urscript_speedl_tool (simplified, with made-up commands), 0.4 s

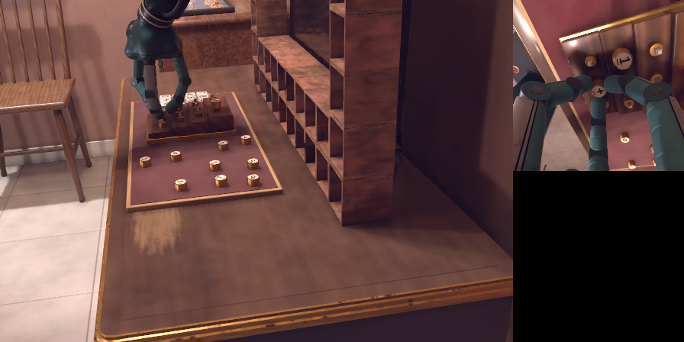R -186 328 1032, 0 100 0, 82 0 -57, 18, tips 0 -17 152, 14 8 151, -16 10 153. Base. Camera 1143, -2 41 91, 100 5 0

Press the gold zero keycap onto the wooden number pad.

speedl(in_tool([-0.002, 0.002, -0.051, -0.05, 0.08, -0.04]), a=5)
rq_move(208)
set_thumb([0.000, -0.010, 0.000])
set_index([0.014, 0.007, 0.003])
set_middle([-0.009, 0.006, 0.001])
set_base([0.000, 0.000, 0.000])
